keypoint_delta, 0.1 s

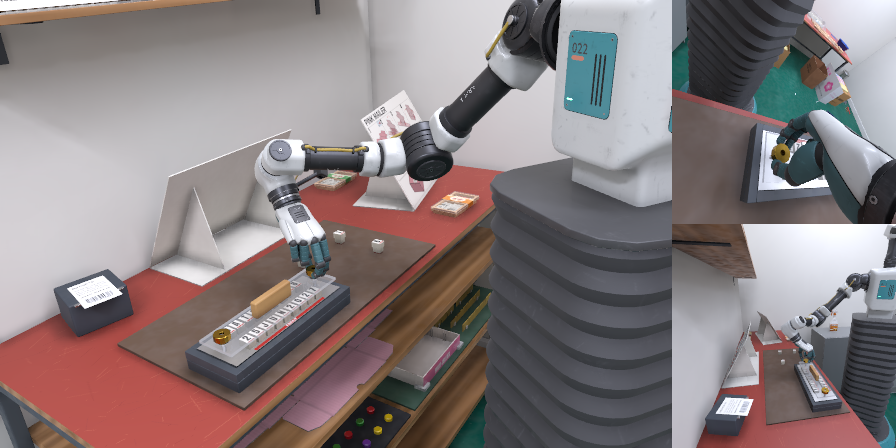R -87 547 1034, 0 100 -1, 53 -1 -85, 23, tips 16 28 124, 23 66 125, 6 66 124, -10 41 63, -21 40 57. Base. Camera 637, -3 40 92, 100 7 0

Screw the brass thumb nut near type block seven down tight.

R500500500508500489492500514t500512497i499495499m500495499r500500497l500500499 B500500500
